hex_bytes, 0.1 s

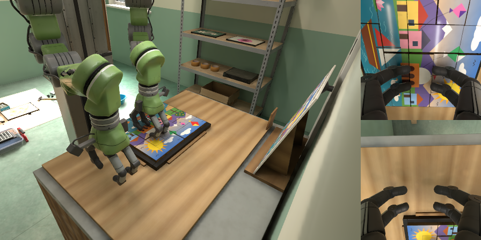R -149 420 386, 0 100 0, -79 0 62, 48, tips 18 -32 130, 18 32 130, -18 32 130, -18 -32 130. L -82 439 584, 0 100 0, 78 0 -62, 38, tips 18 27 130, 18 -26 130, -18 -26 130, -18 27 130. Base. Camera 1323, 3 55 83, 100 -5 0

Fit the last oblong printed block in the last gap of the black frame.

8008008008008008009ED800800800800800800800800800800800800800800800800800800D1880080D80E8007E780C8007E880E80081A80E800800800
